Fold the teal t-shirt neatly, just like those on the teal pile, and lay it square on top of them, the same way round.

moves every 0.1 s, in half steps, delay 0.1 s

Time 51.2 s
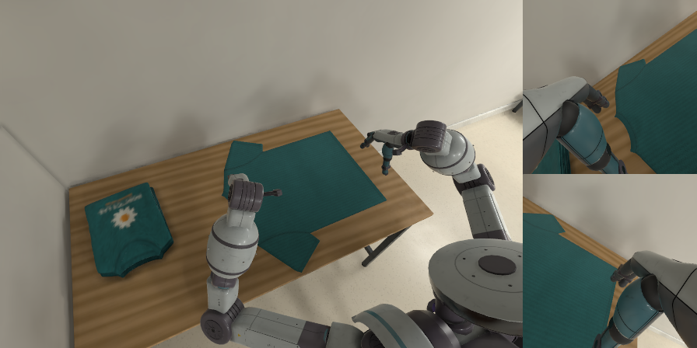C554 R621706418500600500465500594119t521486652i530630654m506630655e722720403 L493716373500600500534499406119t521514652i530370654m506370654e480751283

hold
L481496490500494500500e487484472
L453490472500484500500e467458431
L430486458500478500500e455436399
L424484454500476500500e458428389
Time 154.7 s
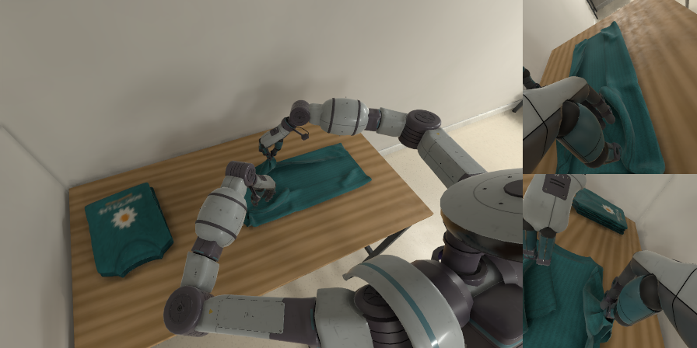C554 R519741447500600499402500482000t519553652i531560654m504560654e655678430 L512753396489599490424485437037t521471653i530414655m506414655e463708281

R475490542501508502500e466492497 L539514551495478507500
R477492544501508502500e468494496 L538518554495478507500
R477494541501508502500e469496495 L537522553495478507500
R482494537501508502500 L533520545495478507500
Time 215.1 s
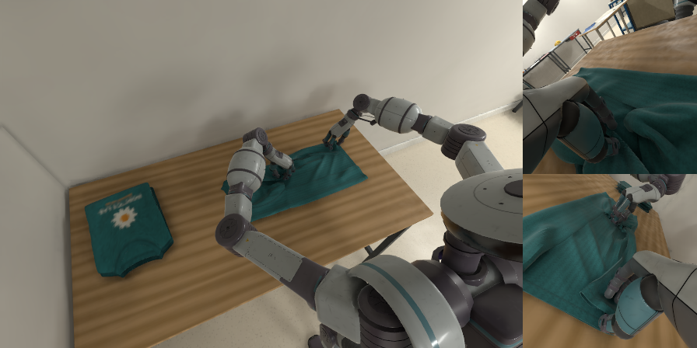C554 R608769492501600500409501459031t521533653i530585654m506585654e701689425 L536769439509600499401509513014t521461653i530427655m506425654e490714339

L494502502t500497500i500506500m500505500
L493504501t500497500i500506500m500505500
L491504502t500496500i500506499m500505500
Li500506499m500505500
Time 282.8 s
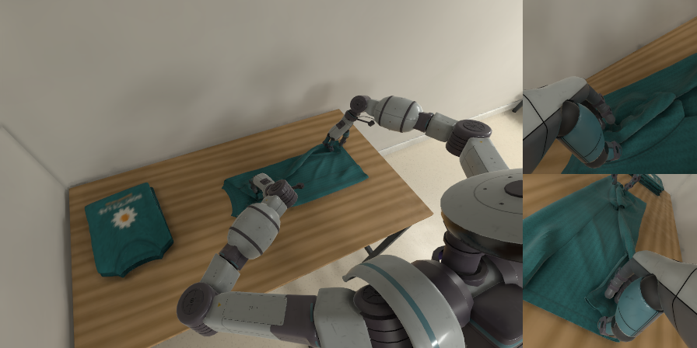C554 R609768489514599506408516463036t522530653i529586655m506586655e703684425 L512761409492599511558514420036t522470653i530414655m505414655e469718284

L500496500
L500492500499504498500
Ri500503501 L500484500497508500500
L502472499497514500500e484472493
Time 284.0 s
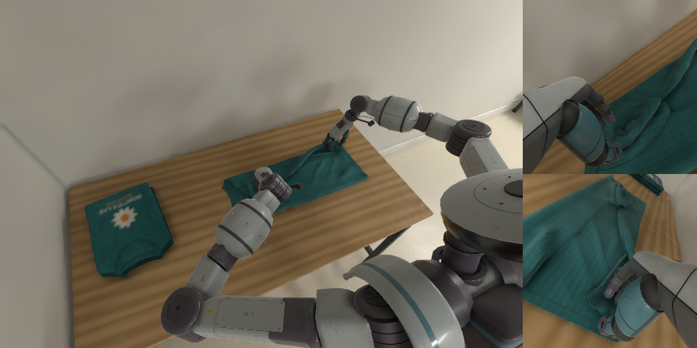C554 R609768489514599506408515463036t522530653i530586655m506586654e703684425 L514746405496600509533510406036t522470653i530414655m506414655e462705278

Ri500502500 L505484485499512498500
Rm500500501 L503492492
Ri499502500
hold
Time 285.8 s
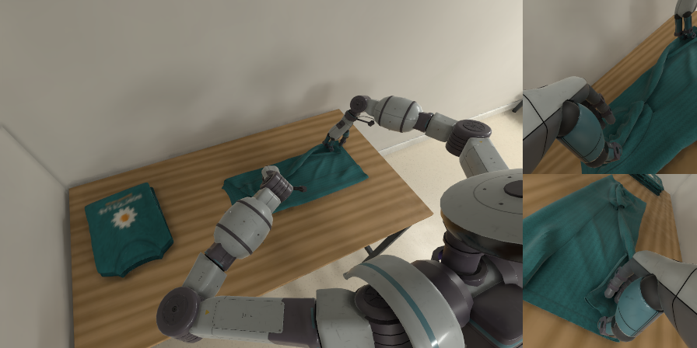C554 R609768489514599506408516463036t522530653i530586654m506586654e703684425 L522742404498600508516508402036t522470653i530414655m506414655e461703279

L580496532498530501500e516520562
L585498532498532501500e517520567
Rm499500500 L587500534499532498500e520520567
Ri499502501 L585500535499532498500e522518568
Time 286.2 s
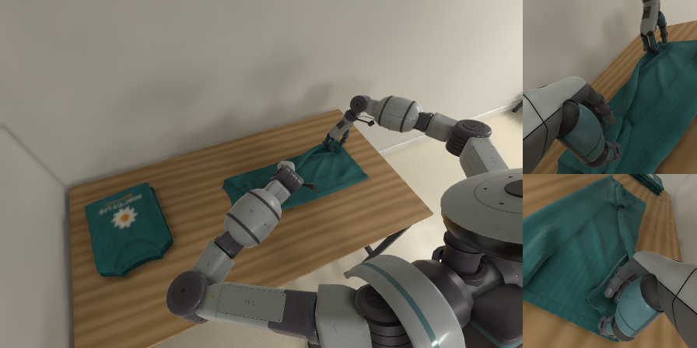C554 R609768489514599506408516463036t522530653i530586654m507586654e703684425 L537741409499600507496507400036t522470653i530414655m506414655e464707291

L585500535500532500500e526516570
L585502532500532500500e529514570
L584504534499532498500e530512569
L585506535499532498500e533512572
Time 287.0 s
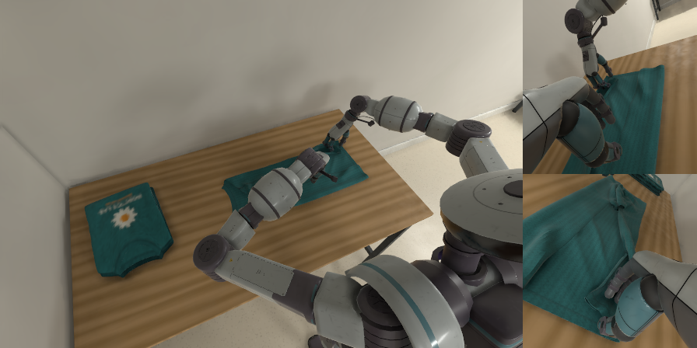C554 R609768489514599506408515463036t522530653i530586655m506586654e703684425 L573742423502600505452505412036t522470653i530414655m506414655e477712321

L582512535499532498500
L582514535497532500500e548500569
L582516535498532501500e551498569
L584518536500532500500e556502565
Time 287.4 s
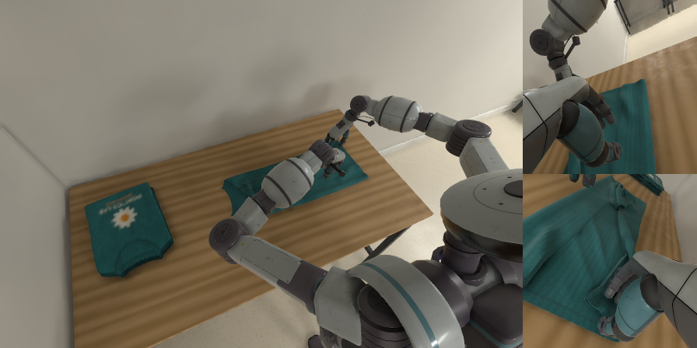C554 R609768489514599506408516463036t522530653i530586655m506586655e703684425 L590745430503600503433504426036t522470653i530414655m506414655e487713335

R501504502498500501500 L582524535499532498500e560506561
R501504502497498505500 L582526535499532498500e562506560
R501506502497498508500m501500499 L581530533500532500500
R503506503497498508500 L578534533500530500500
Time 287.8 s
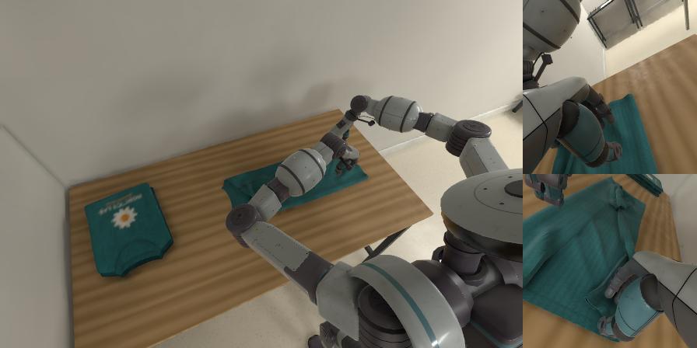C554 R609768489513599505408514462036t522530653i530586655m506586655e703684425 L607749436503600502418503443036t522470653i530414655m506414655e500714349

R503504503497498508500i501502500 L571538531500524500500
R501504502497498508500m500501500 L563544528500516500500
R500504500497498508500 L548546522
R501504502498498507500 L534544515502502499500
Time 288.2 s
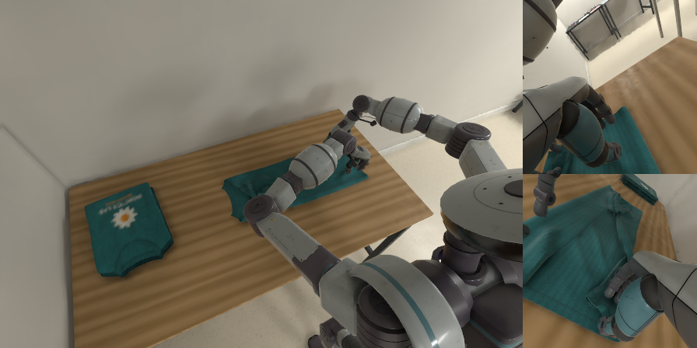C554 R609768489507600503408507461036t522530653i530587654m506586654e704687425 L622757443503600500409503458036t522470653i530414655m506414655e514716358

R501504502497498508500i500501501 L521536509
R501504502495498507500 L512526505
Rm499501501 L507514502
Ri499500500
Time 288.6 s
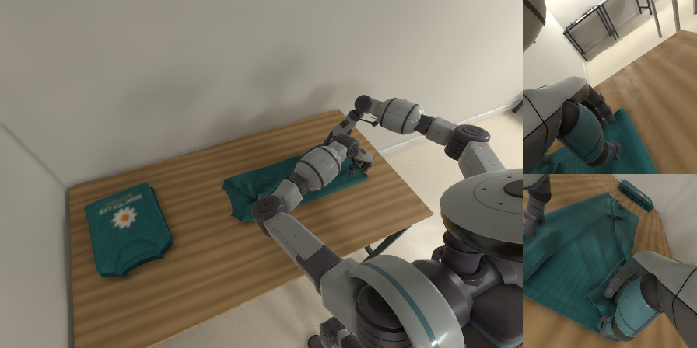C554 R609769490501600500409501459036t522530653i530587655m506586654e704689424 L628764445503600501409503459036t522470653i530414655m506414655e519720360

hold
hold
L498500501
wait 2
L500500503
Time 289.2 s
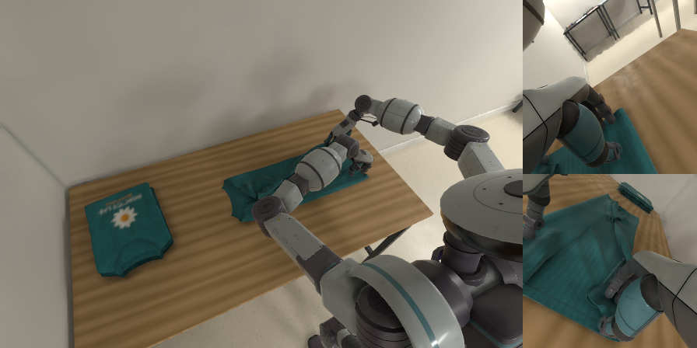C554 R609769489501600500409500459036t522530653i530586655m505586655e704689424 L628765445504600501409504459036t522470653i530414655m506414655e519720359

hold
hold
L500500500
R500502500501500502500
R500504500 L500504500
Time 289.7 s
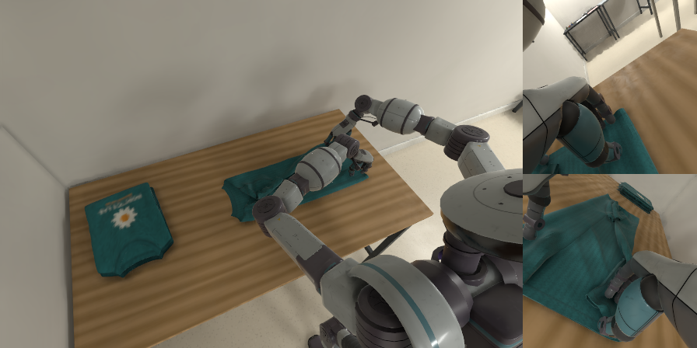C554 R609769489501600500409500459036t522530653i530586655m505586655e704689424 L628765445504600501409504459036t522470653i530414655m506414655e519720360

R500504500500500503500i501500500m501501500 L501508502500500503500
R500504500498500504500 L501510502
R501504502498500504500 L501510502
R501504502498500504500 L501512502498500501500
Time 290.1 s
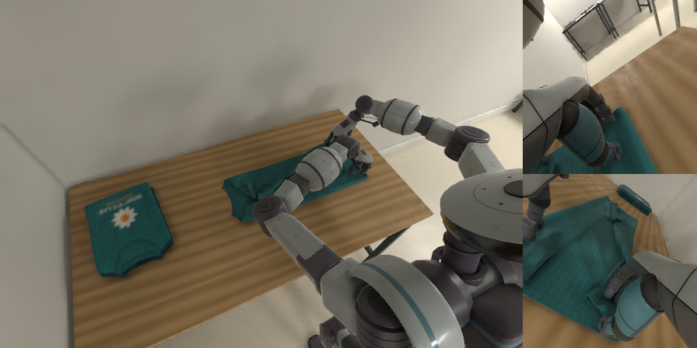C554 R609769489498600499409498459036t522530653i530586655m506586654e704690424 L628766445502600501409503459036t522470653i530414655m506414655e520720360

R500504500498500504500 L501510502
hold
Ri499500500m499501500
hold
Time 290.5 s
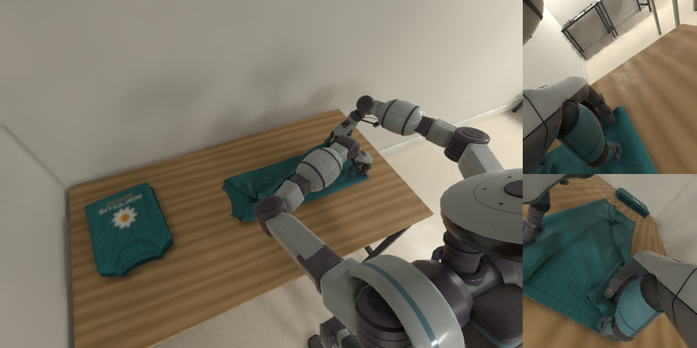C554 R609769489496600499409496459036t522530653i530586655m506587654e705691423 L628768445502600500409502459036t522470653i530414655m506414655e521721360

hold
R500506500t499500500 L500506500
R500508500m500500501 L500512500
L500516500
L500514500
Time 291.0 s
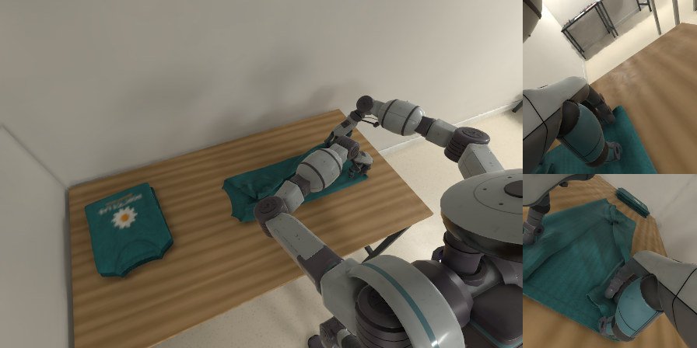C554 R609769489496600499409496459036t521530653i530586655m506587655e705691423 L628769445502600501409502459036t521470653i530414655m506414654e521721360

hold
R498510501 L500510500
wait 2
Rm500501500 Li500500499
R500508500t500501500i501501500 L498508501m501500500
hold
Rt501501500
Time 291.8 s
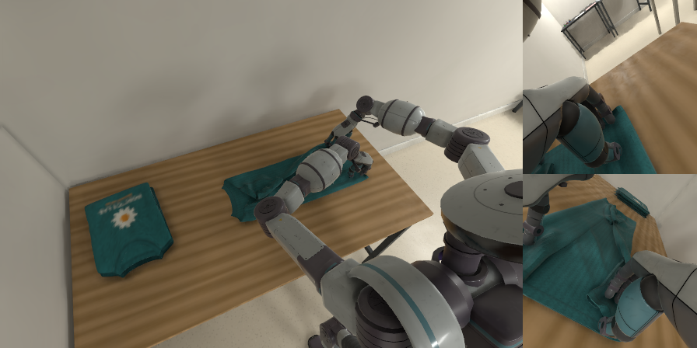C554 R609769489496600499409496459036t521529653i530586655m506586655e705691423 L628769445502600501409502459036t521470653i530414654m506414654e521721360

L500510500500500500500
Li499500501
Rm501500500
Lm499499501
hold
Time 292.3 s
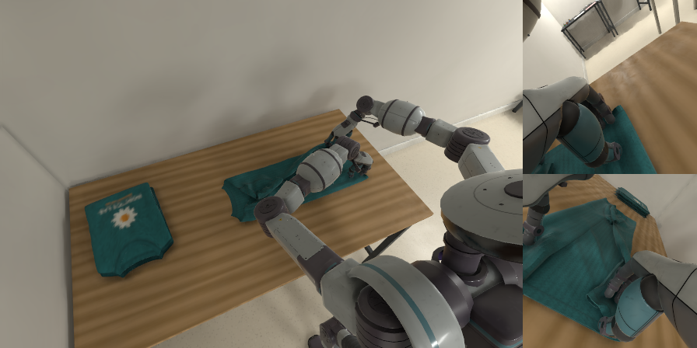C554 R609769489496600499409496459036t521530653i530586654m506586654e705691423 L628769445501600501409502459036t521470653i529414655m506414654e521721360

Rt500503500i500497500m500497500 L498508501t500496500i501504500m499503500
R496508498t500505500i499496500m499495500 L496510501t500495500i501506500m500505500
R493508498i500495500 L494510500t500495500m500505500
R493510498t500505500i500495500m500495500 L493508498t500495500i500506500m500505500
R493508498t500504500i500495500m500495500 L493510498t500495500i500506500m500505500
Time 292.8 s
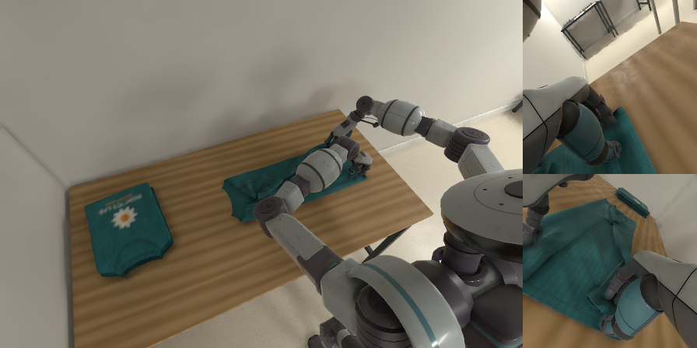C554 R609769489496600499409496459029t521533653i530583654m506582654e705691423 L628769445501600501409502459029t521467653i530418655m506418654e521721360

R493508498t500504500i500495500m500495500 L493510498t500495500i500506500m500505500
R493510498t500504500i500495500m500495500 Lt500495500i500507500m500505500
R493508498t500505500i500495500m500495500 L495510497t500495500i500507500m500505500
R493508498t500505500i500495500m500495500 L493508498t500495500i500507499m500505500
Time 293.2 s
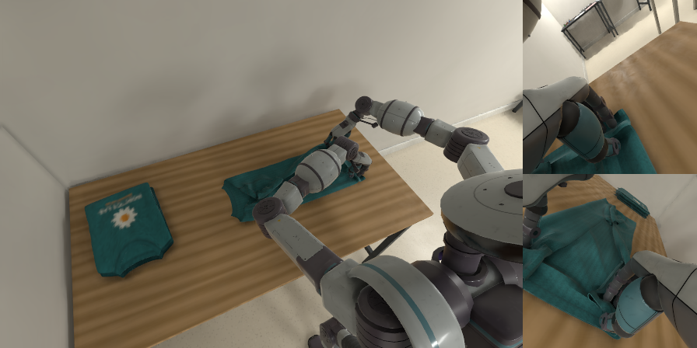C554 R607769488496600499409496459020t521537653i530577655m506577654e704691423 L627769445501600501409502459018t522462653i530425655m506424654e520721359

R493510498t500505500i500495500m500495500 L493510498t500494500i500508499m500505500
R493510498t500505500i500495500m500495500 L494510500t500494500i500508499m500505500
R494508500t500506500i500495500m500495500 L496510498t500494500m500505500
R494508500t500506499i500495500m500495500 L493510498t500493499i500507499m500506499
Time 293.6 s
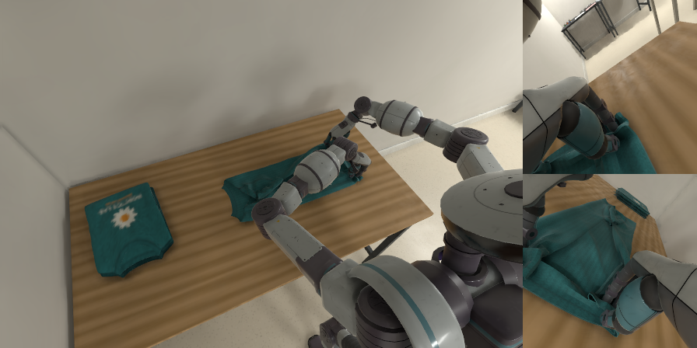C554 R606769488496600499409496459010t521541654i530571655m506571654e704691424 L626769444502600501409502459007t521458654i530431655m506429655e519721358

R493510498t500507499i500495500m500495500 L493510498t500498499i500503499m500506499
Rt500502499i500494500m500495500 Lm500507499
R496508498i500494499m500494499
Ri500494499m500494500 Lm500504499
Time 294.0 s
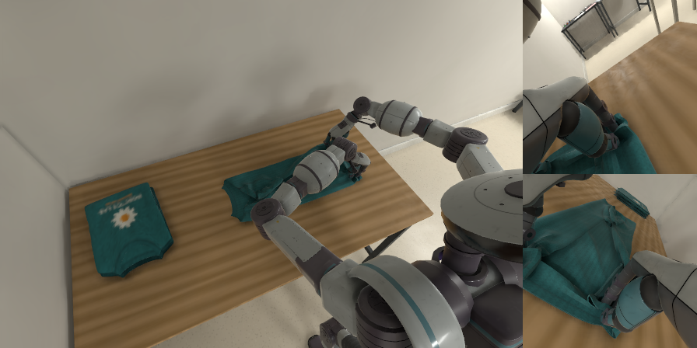C554 R605769487496600499409496459005t521541654i530566655m506566655e703691424 L625769444502600501409502459004t521457654i530433656m505433655e518722358

Rt502517496i499492497m500496498 Lt501486496i499511496m501504497
Rt503530490i499484493m501493496 Lt503473490i499518492m501508495
Rt505541484i498478489m501490493 Lt504464485i498524489m501511494
L497508500
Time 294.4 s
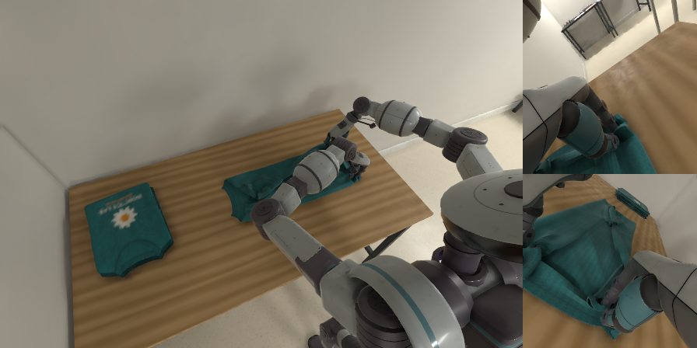C554 R605769487496600499409496459002t521541654i530563655m505564655e703691424 L625769444502600501409502459001t522456653i530434655m506434654e518722358

hold
Rt504539484
hold
R497500500i497477489m502489494 L497502500
R496492498 L496492498m502512494
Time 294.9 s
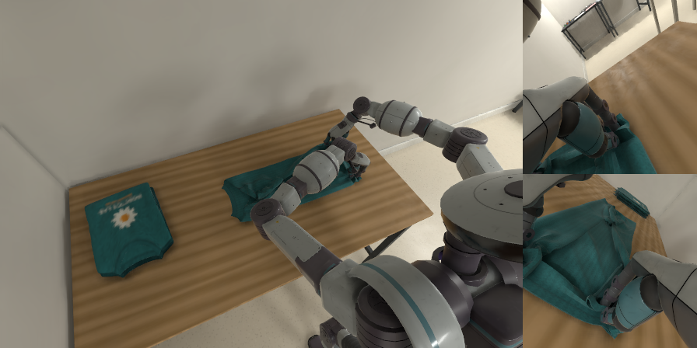C554 R605769487496600499409496459000t521542654i531563655m505563654e703691424 L625769444502600501409502459000t522455653i533435655m505434654e518722358

R492482497 L490482498i495523490
R485470495 L485470495
R479462491499500498500 L481462490500500497500t503465485
R474460488500500497500 L478460487i496523489
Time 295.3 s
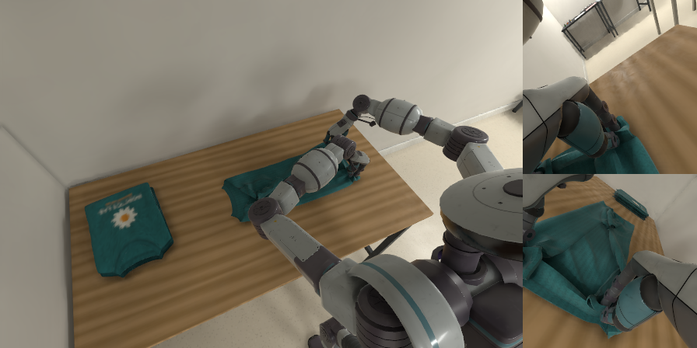C554 R602764487496600499409496459000t521543654i530564655m507564654e703690424 L623764443501600501409502459000t522455653i532436655m507435654e516720357

R470458486e494476508 L470458486500500497500
R466454485e494472508 L466454485500500497500
R462452483502500499500 L462450483502500496500
R456448480500500497500 L458450481502500496500
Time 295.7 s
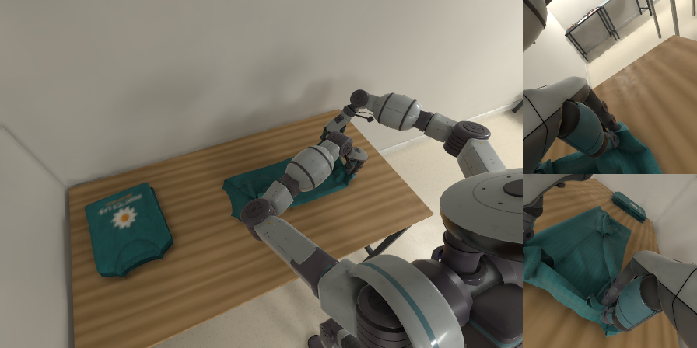C554 R596755484497600499409497459000t521543654i530564655m507564654e702686425 L616755440504600502409504459000t522455653i531436655m507435654e510718355

R452446478500500497500 L455448478500500494500
R449444478 L451446476e454476474
R447446475500500497500 L448446476499500496500e453474472
R444444474500500497500 L446442477502500496500
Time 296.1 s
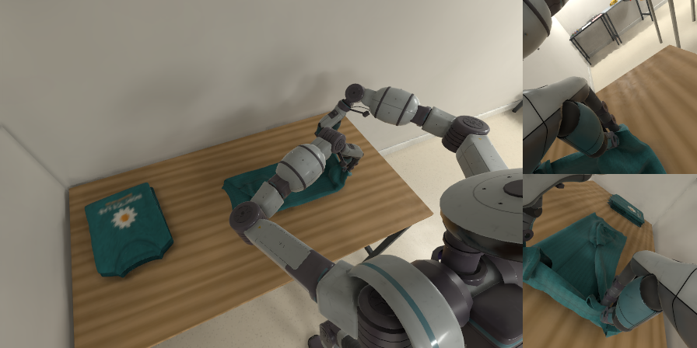C554 R587744479499600500409499459000t521543654i530564655m507564654e699681427 L607744436507600503409507459000t522455653i531436655m507435654e501714350

R445446476500500497500 L448446476502500496500
R445446476502500499500e471468509 L447446475500500494500
R444448474503500497500 L445448476500500494500
R444448474 L444448474500500494500
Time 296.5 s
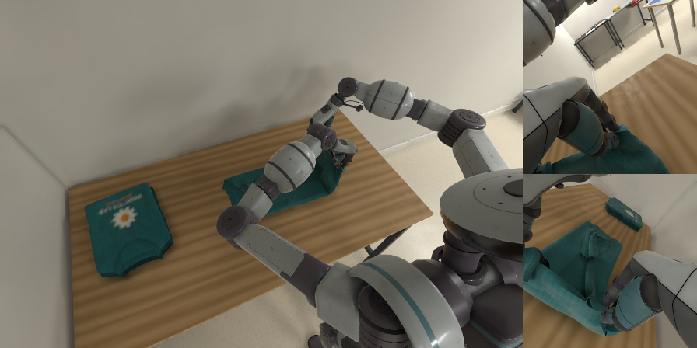C554 R575733474501600500409501459000t521543654i530564655m507564654e692675429 L596733431510599505409511459000t522455653i531436655m507435654e491710343

R443450473500500497500 L444450474502500496500
R441450474500500497500 L444452474502500496500
R441454474502498496500e453468506 L444454474500500494500
R443456473e453466506 L444456474500502494500
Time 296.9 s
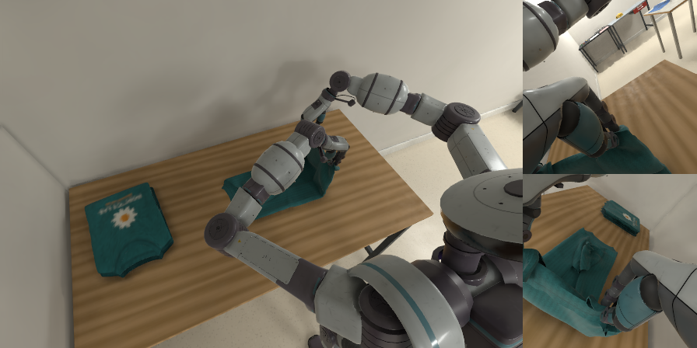C554 R563723469503600501409504459000t521543654i530564655m507564654e684670431 L585722426514599507410515459000t522455653i531436655m507435654e483706335

R444460474503500497500 L444460474500502494500
R444466474 L447466475502500496500
R448472476500500497500 L448472476502500496500e469486458
R449476478500500497500 L451478479502500496500e472486458
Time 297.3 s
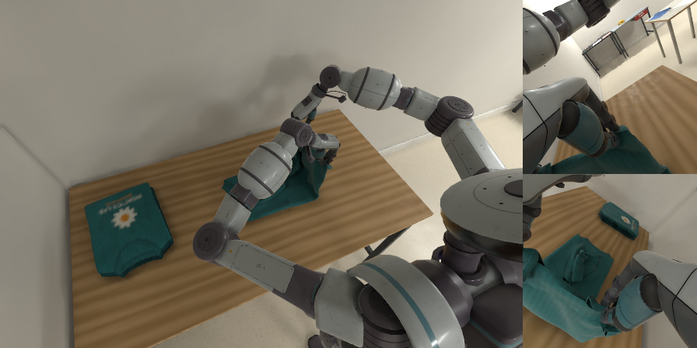C554 R553716464505600503409506459000t521543654i530564655m507563654e675664432 L575715422517598508410519460000t522455653i531436655m507435654e476704326

R455484481 L455486481499500496500
R458490481502500499500 L460492481499500496500
R473498487502500499500 L474496488500500497500
hold
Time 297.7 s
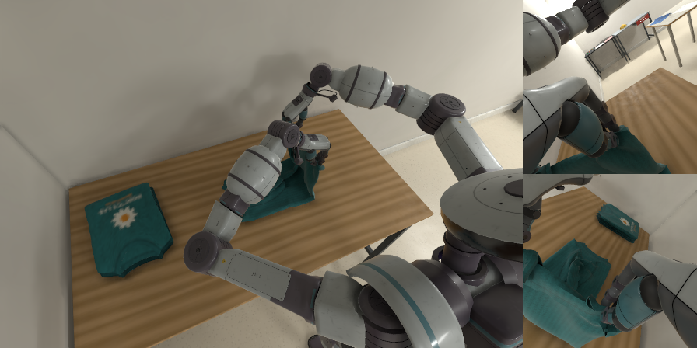C554 R543712460507600503409508459000t521543654i530564655m507563654e666662432 L565711417520598509411522460000t522455653i531436655m507435654e471702318

hold
hold
hold
L499500498
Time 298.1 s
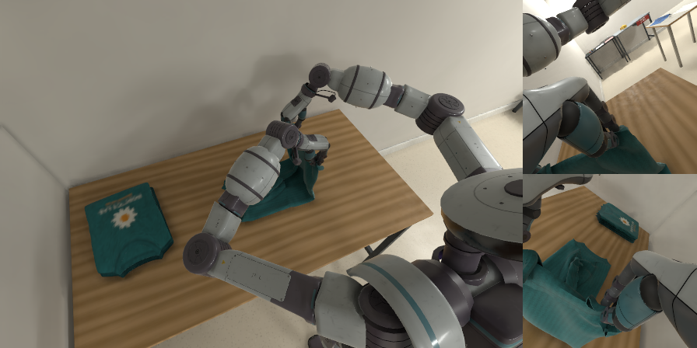C554 R543712460507600503409508459000t521543654i530564655m507563654e665661432 L564711417520597509411522460000t522455653i531436655m507435654e471702317

L497500497
L499500496
hold
hold
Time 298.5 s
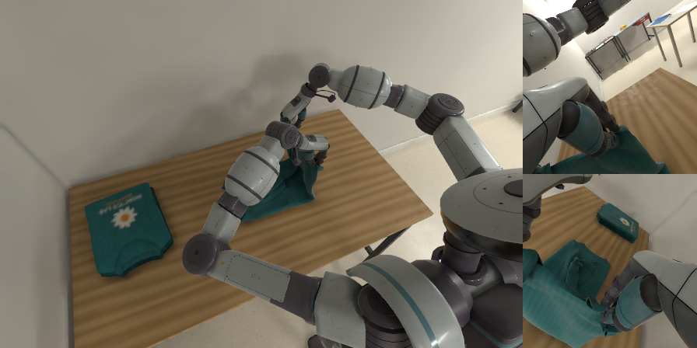C554 R542712459507600503409508459000t521543654i530564655m507563654e665661432 L564711416520597509411522460000t522455653i531436655m507435654e470702316

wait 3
R497500500 L499500498
R484498493500500497500e483488499 L486500493502500499500
R467500486502500496500 L470500486503500497500
R453506479 L456508482502500496500m500512494
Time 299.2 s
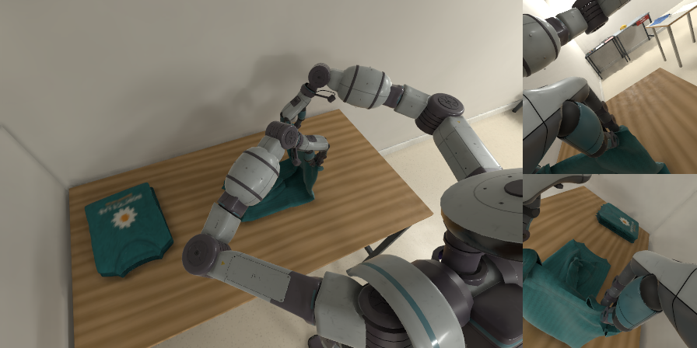C554 R542712459508600503409509459000t521543654i530564655m507563654e664661432 L563711416521597509411522460000t522455653i531436655m507435654e470702315

R451518476502500496500 L451516479502500496500
R449528475 L449528478500500494500
R448534476503500497500e449506493 L448534476503500495500i497524489
R446540477503500497500e445508491 L446540477503500495500
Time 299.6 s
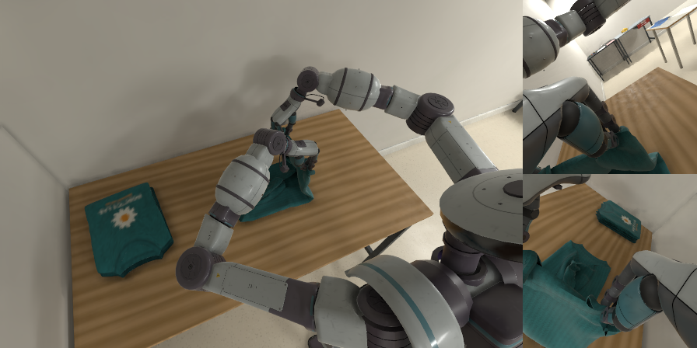C554 R532715455511599504409511459000t521543654i530564655m507563654e655661431 L554714412524597511412526460000t522455653i531436655m507436654e467704306

R444542474e447512490 L445542476502500496500
R443548473502500499500e446518489 L444548474500500494500
R443552473503500497500 L444552474500500494500t504464485
R442552476503500497500 L442552476502500496500e492504441
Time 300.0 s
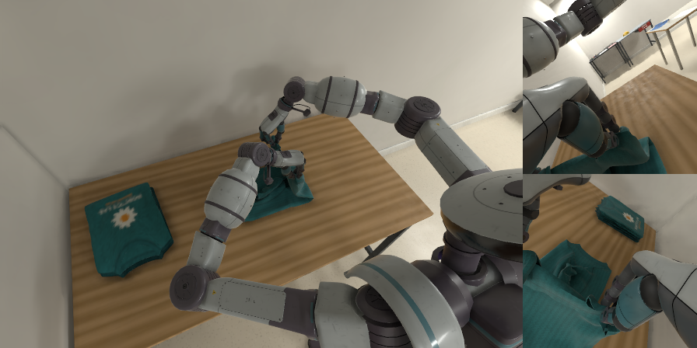C554 R521724450512599505410513459000t521543654i530564655m507563654e644664429 L543723407527595512413530461000t521455653i531436655m507436654e465707293

R444552474503500497500 L444552474502500496500e493502446
R444552474503500497500 L447554475502500496500e497506450
R445554476 L446554477502500496500i497525489e499508453
R445552476502500499500 L446552477502500496500m500513494e501506457
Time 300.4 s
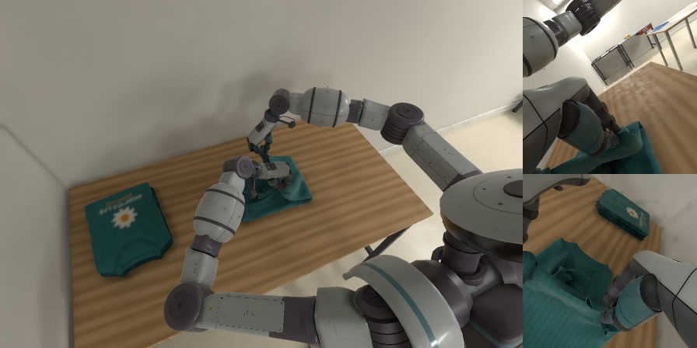C554 R509734444515599506410516460000t521543654i530563655m507563654e631668425 L531734402531594514414533461000t521454653i531436655m507435655e463708282

R448552476503500497500 L446552477502500496500i497525488e500506460
R449550475 L451550476502500496500t505464484e501508465
R452548478503500497500 L452548478502500496500t506463484e501506467
R453542479 L456544480
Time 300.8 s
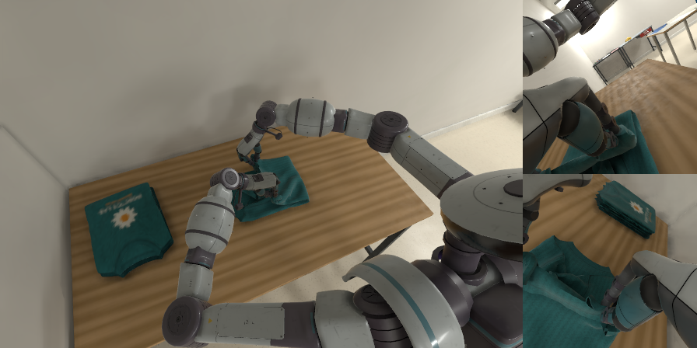C554 R498745439517598507410518460000t521543654i530563655m507563654e619674420 L521744398534593515415537462000t520455654i531438655m505437655e463709273

R456542480503500497500 L458544481500500497500
R462540483 L462540483500500497500
R463536484502500499500 L463536484502500496500
R467532486502500499500 L467532486
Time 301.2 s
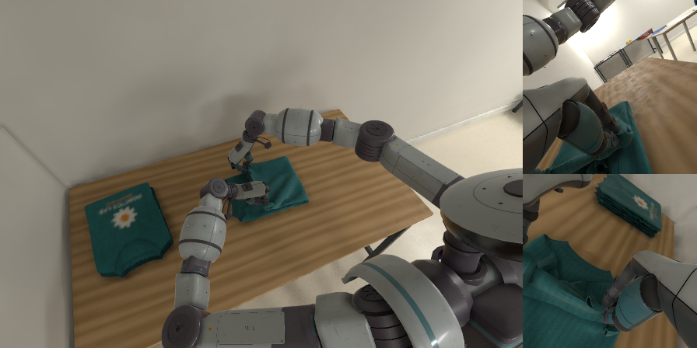C554 R489754436519598508411520460000t521543654i530563655m507563654e607678413 L512753394536592516416540462000t520454654i531437655m505437655e464711268

R470530486 L473528487502500499500
R475522490 L478524490
R481520490502498499500 L481520493
R486514493 L485514495499500498500
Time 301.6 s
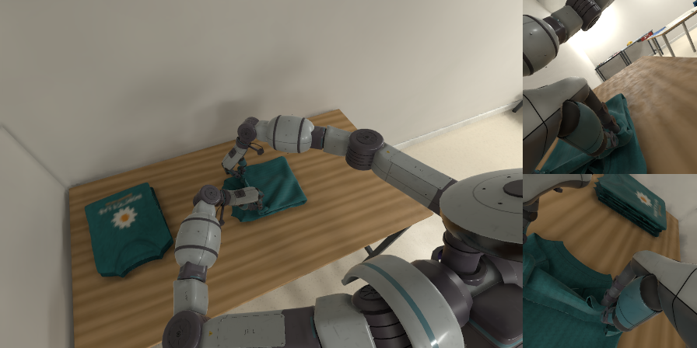C554 R483760433519598508411521460000t521543654i530563655m507563654e599682406 L506759391538591517417542463000t520454654i531437655m505437655e465712266

R490512495502500499500 L490510495
L495506497500500500500
hold
hold
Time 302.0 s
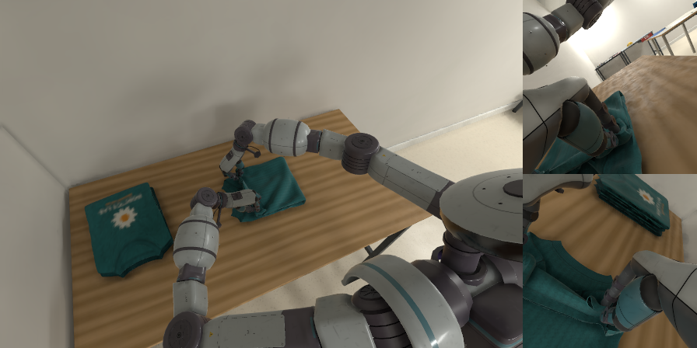C554 R481762432520598509411522460000t521543654i530563655m507563654e595683403 L504762390539591517417542463000t520454654i531437655m505437655e465713265

hold
hold
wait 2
L501500502
hold
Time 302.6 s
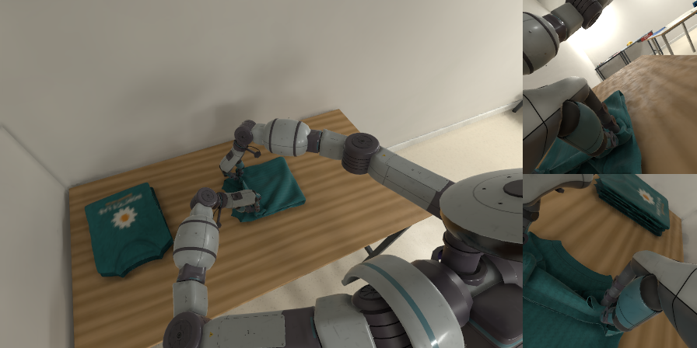C554 R481762432520598509411522460000t521543654i530563655m507563654e596683403 L504762390538591517417542463000t520454654i531437655m505437655e465713265

hold
hold
hold
Rt504535486i498481491m499492496 L500498500502500499500t505468487i498520491m502509495
R497498500t502516494i499497497m499504499 Lt503487494i499501498m501496498
